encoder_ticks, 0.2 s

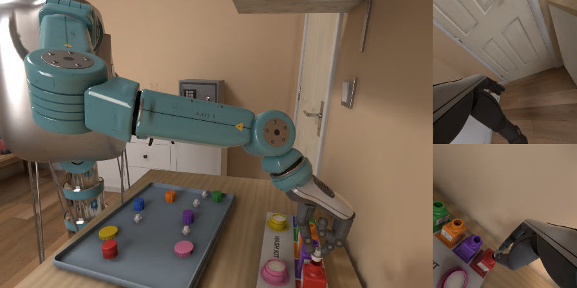R joints -2 68 0 79 50 -47 35, 419 -643 130, 0 1 -100, 81 -58 0, 1, tips 15 34 124, 16 56 126, 7 45 63. L joints -25 52 -4 117 21 -45 35, 336 368 44, 0 0 -100, -100 0 0, 96, tips 15 12 123, 21 -106 124, 4 -106 125. Torso joints 381. Base. Camera 111 -915 419, 37 89 -28, 93 -38 2
2021,2824,2047,2946,2614,1516,2443,1,15,34,124,16,56,126,7,45,63,1767,2635,2001,3383,2287,1541,2445,96,15,12,123,21,-106,124,4,-106,125,381,0,0,2048

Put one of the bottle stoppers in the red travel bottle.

2025,2820,2042,2945,2606,1516,2445,0,16,44,121,18,45,122,6,44,63,1767,2635,2000,3383,2287,1541,2444,96,15,12,123,21,-106,124,4,-106,125,381,0,0,2048
